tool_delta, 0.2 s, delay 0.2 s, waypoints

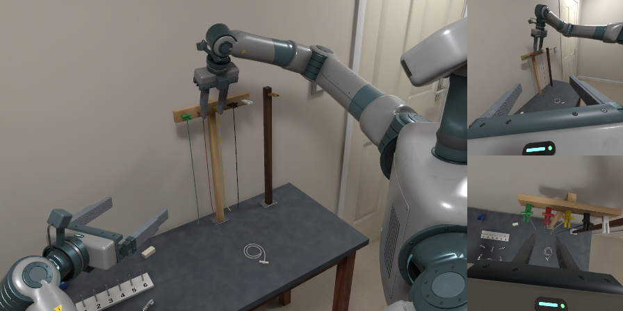R -95 442 1122, -19 93 32, 86 0 51, 50. L -233 455 624, 36 16 92, 93 -1 -36, 128. Camera 1003, -3 48 88, 100 5 0

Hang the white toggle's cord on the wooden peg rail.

R450509554496499512500 L500500500500500500500
